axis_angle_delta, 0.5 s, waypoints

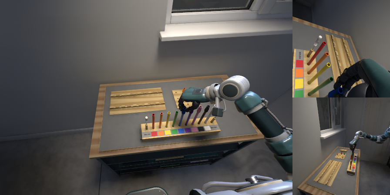R 416 -251 210, 2 3 -100, 65 76 4, 2, tips 16 39 124, 24 59 125, 6 52 124, -10 43 56, -22 42 51. Base. Head -10 52. Camera 125 -18 716, 61 -11 -79, -17 -98 0

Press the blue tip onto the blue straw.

position: 0.0 -0.1 -0.2; rotation: -0.29 0.96 0.02 0.2; gripper: 0.6; thumb: 0.0 -0.3 0.0; index: 0.0 0.3 0.0; middle: 0.0 0.3 0.0; ring: 0.0 0.0 0.0; little: 0.1 -0.1 0.1
base: 0.0 0.0 0.0
